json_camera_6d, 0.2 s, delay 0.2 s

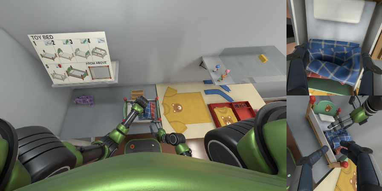R 70 228 803, -48 -42 77, 34 -90 -28, 29, tips 0 -24 146, 12 23 147, -12 22 146. L -28 117 931, -7 57 82, -7 -82 57, 126, tips 0 82 142, 12 -74 147, -12 -73 147. Base. Camera 975, 0 -47 -88
{"right": {"position": [0.070, 0.228, 0.803], "rotation": [-0.812, -0.125, -0.570, 0.337, -0.898, -0.284], "gripper": 0.029, "thumb": [0.000, -0.024, 0.146], "index": [0.012, 0.023, 0.147], "middle": [-0.012, 0.022, 0.146]}, "left": {"position": [-0.028, 0.117, 0.931], "rotation": [-0.996, 0.016, -0.092, -0.066, -0.818, 0.571], "gripper": 0.126, "thumb": [0.000, 0.082, 0.142], "index": [0.012, -0.074, 0.147], "middle": [-0.012, -0.073, 0.147]}, "base": [0.000, 0.000, 0.000]}

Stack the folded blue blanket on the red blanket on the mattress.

{"right": {"position": [0.070, 0.228, 0.804], "rotation": [-0.812, -0.125, -0.570, 0.337, -0.898, -0.283], "gripper": 0.029, "thumb": [0.000, -0.023, 0.146], "index": [0.012, 0.023, 0.147], "middle": [-0.012, 0.022, 0.146]}, "left": {"position": [-0.028, 0.105, 0.915], "rotation": [-0.996, 0.016, -0.093, -0.066, -0.822, 0.565], "gripper": 0.126, "thumb": [0.000, 0.076, 0.145], "index": [0.012, -0.074, 0.147], "middle": [-0.012, -0.074, 0.147]}, "base": [0.000, 0.000, 0.000]}
